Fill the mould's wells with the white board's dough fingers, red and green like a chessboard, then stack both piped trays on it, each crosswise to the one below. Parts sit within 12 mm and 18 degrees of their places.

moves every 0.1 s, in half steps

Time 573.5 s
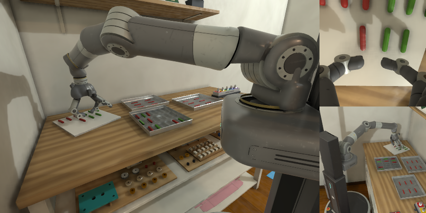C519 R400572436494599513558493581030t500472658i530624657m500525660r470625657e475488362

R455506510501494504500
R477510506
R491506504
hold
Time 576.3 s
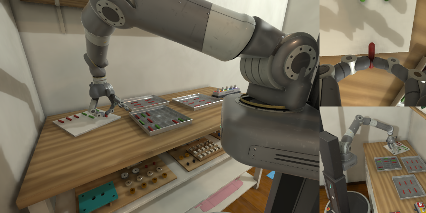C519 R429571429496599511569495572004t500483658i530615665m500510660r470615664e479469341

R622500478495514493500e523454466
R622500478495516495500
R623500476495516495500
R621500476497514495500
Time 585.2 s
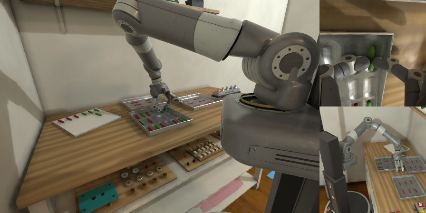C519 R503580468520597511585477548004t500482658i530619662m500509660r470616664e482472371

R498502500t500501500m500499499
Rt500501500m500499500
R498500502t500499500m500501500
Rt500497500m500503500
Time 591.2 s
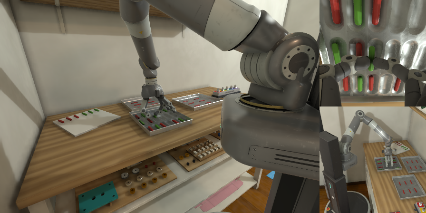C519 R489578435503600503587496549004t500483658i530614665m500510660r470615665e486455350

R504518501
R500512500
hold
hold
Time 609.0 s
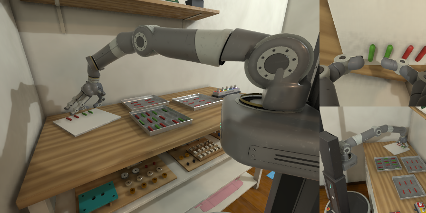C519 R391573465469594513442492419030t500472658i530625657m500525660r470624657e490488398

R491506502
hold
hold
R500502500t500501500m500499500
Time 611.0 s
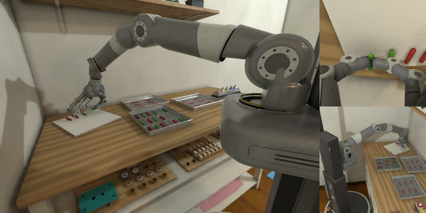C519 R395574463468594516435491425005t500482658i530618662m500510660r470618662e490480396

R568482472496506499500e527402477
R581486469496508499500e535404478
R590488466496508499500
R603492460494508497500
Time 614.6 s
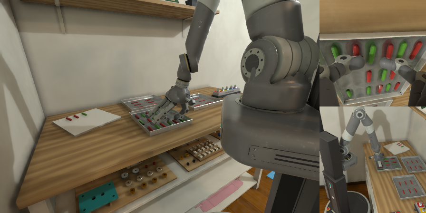C519 R510575419474596510414482453027t500473658i530621660m500524660r470618663e557419384

R473474505496514497500i500504496
R460480507496518497500r500508493
R452490507496524497500i500502499r500505496
R449498509494528497500
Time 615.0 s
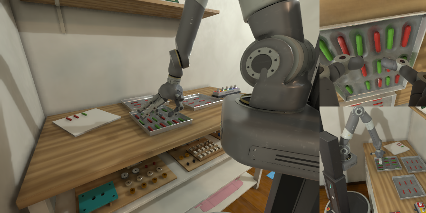C519 R501572421478597511407482468030t500472658i530625657m500525661r470624657e548418377

R446500508493528497500e448510494
R435500508493532497500e449514499
R422500514491540496500e443520499
R410500515488546498500e435526498
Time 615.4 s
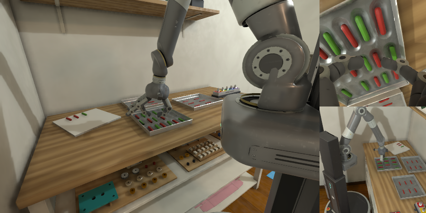C519 R489572423482598509402483491030t500472658i530625657m500525660r470625657e536421376

R395500517486554499500e425532496
R383500518486562501500
R374500521485566503500
R370500520485566505500
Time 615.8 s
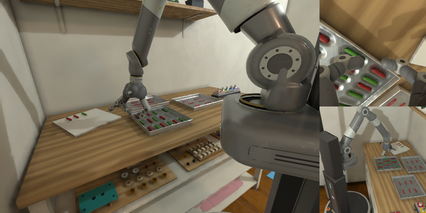C519 R460572427486599505411485543030t500472658i530625657m500525661r470625657e518430374

R372500521484566507500
R374500521486568512500
R374500521489568514500
R374500521489568514500
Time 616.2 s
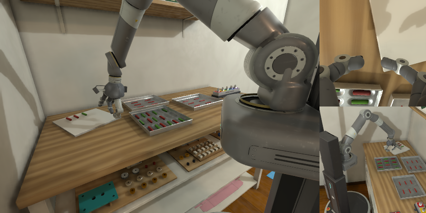C519 R432572432481598503446487583030t500472658i530625657m500525661r470625657e501443373

R374500521491568517500
R374500521495568517500
R374500519496568520500
R374500519498568520500
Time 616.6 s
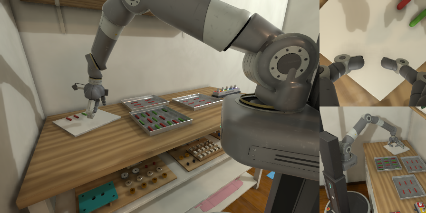C519 R403572435473596509496489599030t500472658i530625657m500525661r470625657e488459370

R380502522501564518500
R386500521503562519500
R399500518505556517500
R416500515505546515500
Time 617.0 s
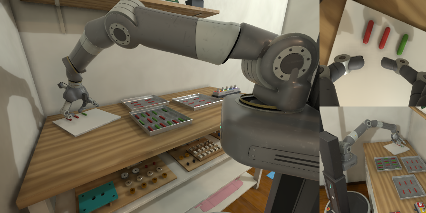C519 R379572439470593523540490591030t500472658i530625657m500525661r470625657e477480365

R430502513506536513500
R455506514504524509500
R478510510503514507500
R491506504
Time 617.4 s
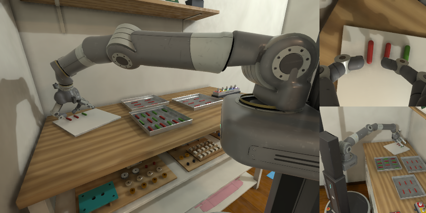C519 R371574441470590530555490583030t500472658i530625657m500525661r470625657e475495368

hold
hold
hold
R500514500500502500500t500505500m500495500
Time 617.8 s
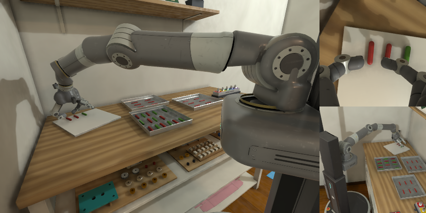C519 R371574440469590531555491583030t500472658i530625657m500525660r470625657e475495368

R500528500500506500500
R500530500500506500500t500505500m500494500
R500522500500504500500t500504500m500494500
R502514500m500494500
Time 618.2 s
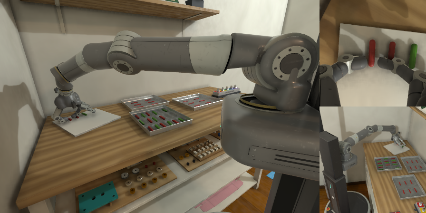C519 R371580440471590532558490581017t500478658i530625657m500518661r470625657e474499369

R500508500t500503500m500494500
Rt500503500m500494500
Rt500504500m500494500
Rt500504500m500494500
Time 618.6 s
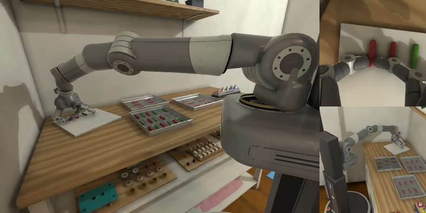C519 R371580440471590532558491581006t500482658i530625657m500511661r470625657e474499369

Rt500504500m500495499
R502498500t500500499i500499501m500497498r500499501
R502490500i500495504r500496503
R506478501500502500500i500494505r500495504
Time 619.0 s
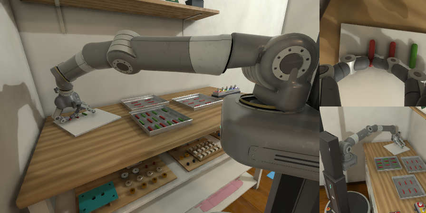C519 R371579440471590532558491581005t500482658i530622659m500509660r470622659e474499368

R518468503t500502499i500494505m500497499r500495504
R541470508498504498500i500495504r500495504
R565476512499508496500i500496503r500495504
R587480514499510496500i500497502e510424449
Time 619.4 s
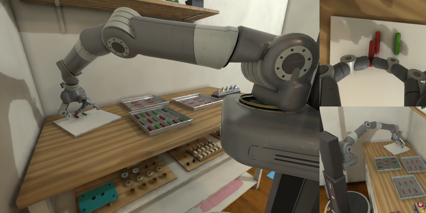C519 R382573442473591532561491578004t500482658i530616664m500509661r470616664e475486363

R601482515499510496500m500497498e516418456
R611488517499512496500e522420468
R618496520499512496500e525428476
R623500519497512495500
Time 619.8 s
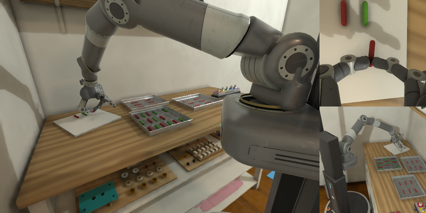C519 R406571446477592533567490573004t500482658i530615665m500509660r470615664e479469355

R625500519497514493500
R624500521497514493500
R624500521497514495500
R624500523497514495500
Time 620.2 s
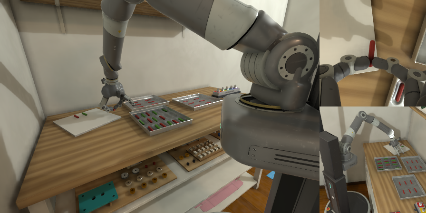C519 R434571450483593533574490566004t500482658i530615665m500509660r470615664e487455355

R624498523497514493500
R622500521497512493500
R623500519499512496500
R624500521497514495500
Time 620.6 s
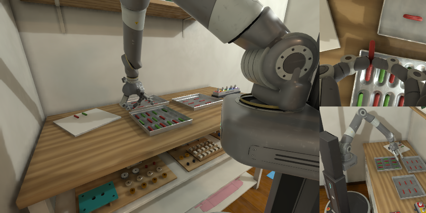C519 R461571455489594533580489559004t500482658i530615665m500509660r470615664e494445359

R624500521497514495500
R620506521497514495500
R616514520497512495500
R601522517497510495500
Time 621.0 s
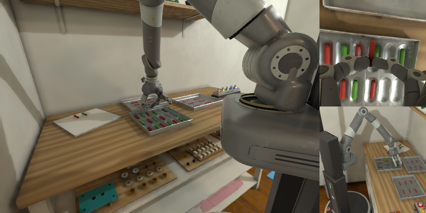C519 R488573460495595532585487551004t500482658i530615665m500509660r470615664e502439366

R575528512498508498500
R546528507498506498500
R522524502
R506518501
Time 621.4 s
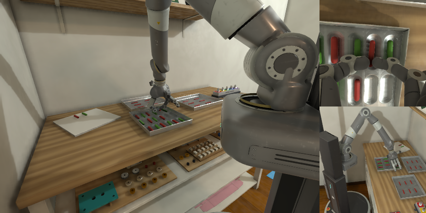C519 R496579461497595531586487549004t500482658i530615665m500509660r470615664e505439373

R500512500
R500508500
hold
hold
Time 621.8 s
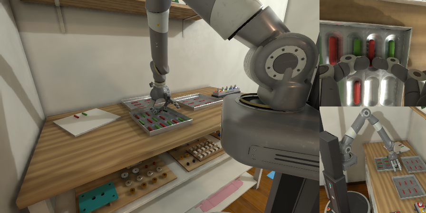C519 R496580461497595531586487549004t500482658i530615665m500509660r470615664e505440374

R500498500r500499501
R498498500t500501500m500499499
R498498500t500499500m500501500r500500499
Rt500498500m500502500r500500499
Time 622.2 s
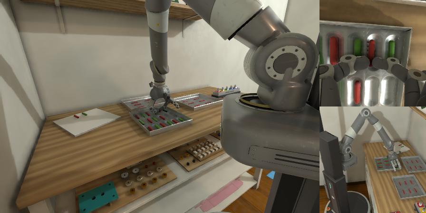C519 R496580461497595531586487549004t500482658i530615665m500509660r470614665e504440374

R500498500t500497500m500503500r500501499
R500496500t500491500i500504497m500512500r500505497
R500494498t500490500i500507495m500514500r500506496
R498486498t500494500i500508494m500512500r500506495
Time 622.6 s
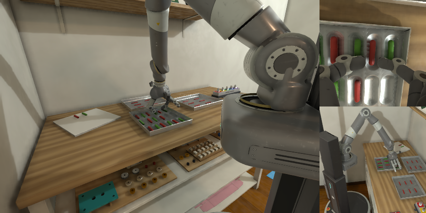C519 R496579461497595531586487549024t500474658i530620661m500521660r470620661e505440374

R496478499r500505496
R484472499i500503498
R466470498502498500500r500502498
R434478492502494502500i500501499
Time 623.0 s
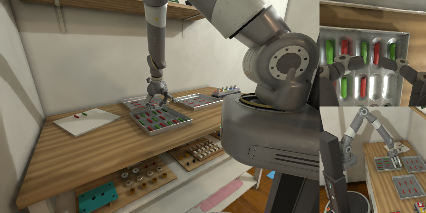C519 R490573460496595532586487550029t500472658i530624658m500525660r470623658e504438369

R408490491502490502500r500501499
R390498489504488503500r500504496
R380500488504486503500i500502498
R378500487504486503500
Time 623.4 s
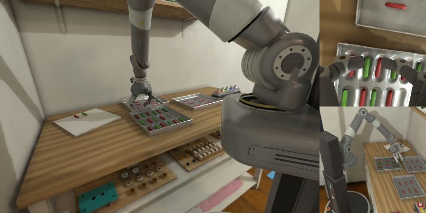C519 R466572458491594533581487557030t500472658i530623659m500525660r470622659e497444362

R380500489503488505500r500503497
R380500489503488505500
R380500488503486505500r500503497
R378500487503486505500
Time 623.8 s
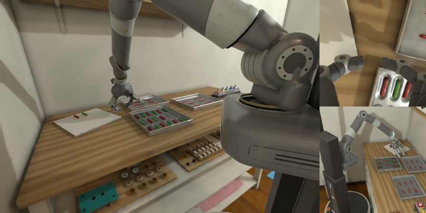C519 R442572455487593534576488564030t500472658i530623659m500525660r470621660e489453358

R378500487503486507500
R380500488503488507500r500503497
R380500489503488505500
R378500489503486505500
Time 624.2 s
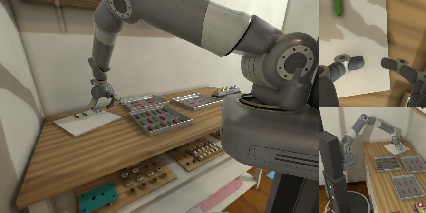C519 R415572452481592534570489570030t500472658i530623659m500525660r470620661e482465358

R380500489503486507500r500503497
R384498490501488506500
R388500491501488506500r500503497
R401500494503488507500r500503497
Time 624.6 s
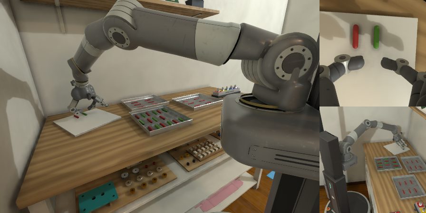C519 R386572449474591533563490577030t500472658i530623659m500525660r470618662e477481363

R418500495503490507500r500503497
R445502498501494504500r500507494
R473508501
R491506502r500508493
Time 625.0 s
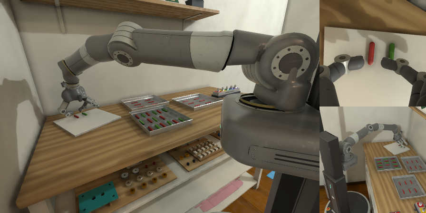C519 R376573448472590532560490579030t500472658i530623659m500525660r470623658e476493370

Rr500503497
hold
hold
R500516500500502500500t500503500i500502498m500497500
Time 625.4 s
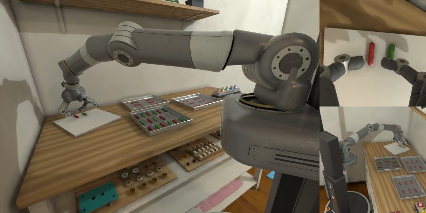C519 R376573449471590532560490579030t500472658i530623659m500525660r470625657e476493370

R502530498500506500500t500505500m500495500
R504532499500508500500m500495500
R503524496t500504500m500495500
R502514498500502500500t500503500m500495500
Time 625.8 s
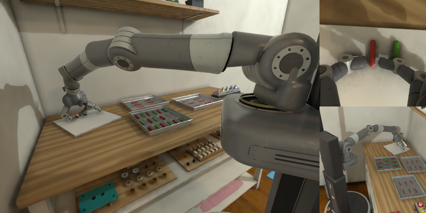C519 R377579448473590534563491577020t500477658i530622659m500520660r470625657e475496370

R500510500t500503500m500495500
Rt500503500m500495500
R502504502t500503500m500495500
Rt500503500m500495500
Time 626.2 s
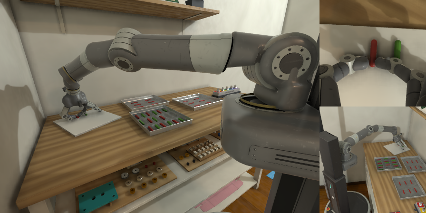C519 R376580448473590533564491577009t500481657i530622659m500513660r470625657e475497370

Rt500504500m500495500
R502498502m500495500
R502488500t500499500m500499499
R508476501t500500499i500501499m500498498r500496503
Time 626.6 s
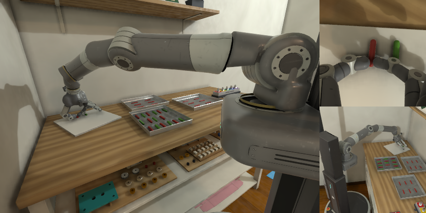C519 R377579448473590533564491577005t500482658i530622659m500510660r470625657e475496370

R516468499500502500500t500502499i500499501m500497498r500494505
R541470500500504498500i500498501r500494505
R567476499501506496500i500499501r500495504e504428448
R592480497501508496500i500499501r500496504e509420441
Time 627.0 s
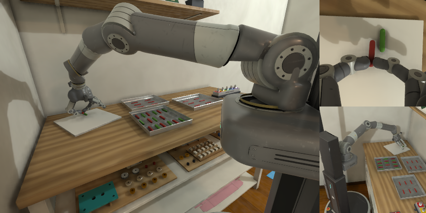C519 R388573448475590535566490574004t500483658i530620661m500510660r470618663e476484363

R605482495501508494500i500496503m500497499r500497503
R615488497501510492500i500499501r500497502
R620496498500510492500r500502498
R624500499499510494500i500499500r500503498
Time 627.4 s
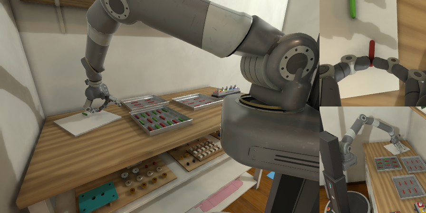C519 R414571447481591536570487570004t500483658i530619662m500510660r470616664e480466353

R622500499501510494500i500499500r500499500
R622500499501512492500
R623500497500512492500i500498502r500498501
R624500499500510492500
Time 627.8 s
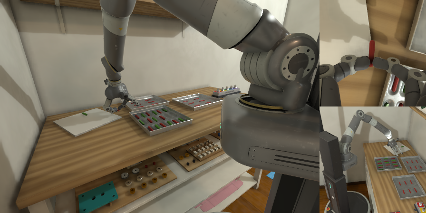C519 R441571447487592538575484564004t500483658i530617663m500510660r470614665e487453349

R622498501500510492500
R622500499500510492500i500499500r500500501
R620500498499512494500i500501499
R622500499499512494500i500500499
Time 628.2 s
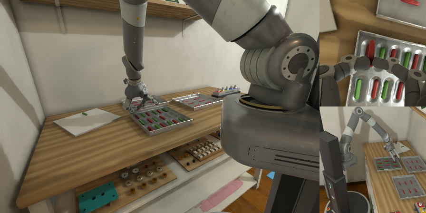C519 R468571446494592539579481558004t500483658i530615665m500510660r470616665e495443349

R622500499500510492500i500499500r500503498
R622500499498510491500
R622500499497512493500
R620508498499512494500
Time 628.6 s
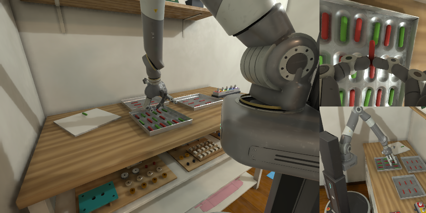C519 R495571446501592538582477552004t500483658i530614665m500510660r470617664e504435353

R614518499499510494500
R594526499499508494500
R569528499499506496500
R541526500
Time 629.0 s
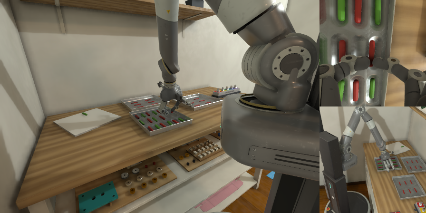C519 R513576446506593537584475548004t500483658i530614665m500510660r470617664e510432362

R516524499500502498500
R504518499
R500512498
R502506500
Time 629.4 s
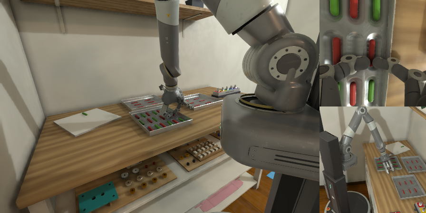C519 R515580446507592538584474547004t500483658i530614665m500510660r470617664e510433366

hold
hold
R496500499t500501500
Rm500499499r500501499
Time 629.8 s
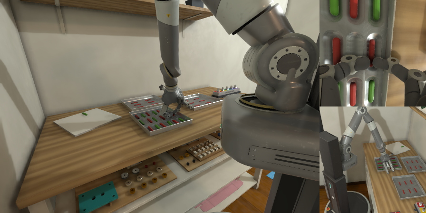C519 R515580445507592537584474547004t500483658i530614665m500510660r470617664e510433366

Rt500499500m500501500r500501500
R500498500t500498500m500502500
Rt500496500m500504500r500501499
R500494500t500493500i500502498m500509500r500503498
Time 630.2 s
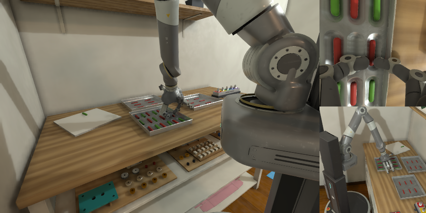C519 R515580445507592537584474547007t500481658i530614665m500512660r470616664e510433366

R500486500t500489501i500506496m500513500r500505496
R496476499t500493500i500507495m500511500r500505495
R482470501i500506496r500505496
R460470505500496502500i500505496
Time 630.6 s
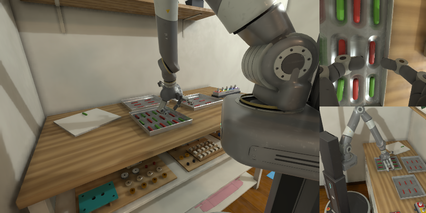C519 R513575445507592538584475548028t500473658i530621660m500524660r470622659e509432360

R429480509501492504500r500503498
R400490512501490504500i500502498
R377498513501488504500
R369500514501488506500
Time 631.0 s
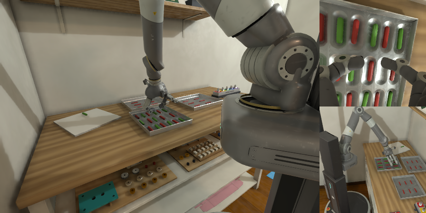C519 R489572448500592538581477554029t500472658i530624657m500525660r470623658e503436354

R369500516501488506500
R367500516500486508500r500502498
R365500513500486508500
R367498516500486508500
